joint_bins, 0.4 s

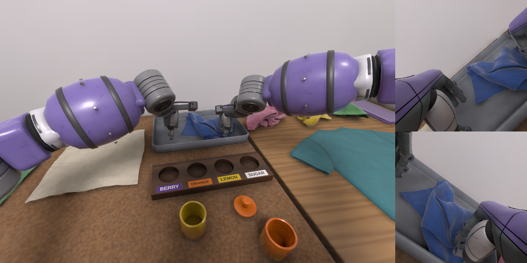R joints -31 138 53 95 66 -44 67, 658 -206 27, 6 0 -100, 100 -1 6, 0, tips 16 35 124, 22 48 125, 7 46 123, -12 47 121. L joints 120 17 -81 83 47 -74 58, 666 -25 55, 11 0 -99, -98 17 -10, 44, tips 12 -16 123, 23 -75 127, 3 -76 126, -13 -76 122. Torso joints 267. Base. Head -12 35. Camera 213 -18 365, 80 -16 -58, -20 -98 0

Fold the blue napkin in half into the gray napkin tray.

126 127 132 128 127 126 126 0 128 128 128 128 128 128 128 128 128 128 128 128 136 129 126 121 143 155 78 124 128 128 128 128 128 128 128 128 128 128 128 128 127 128 128 128 128 128
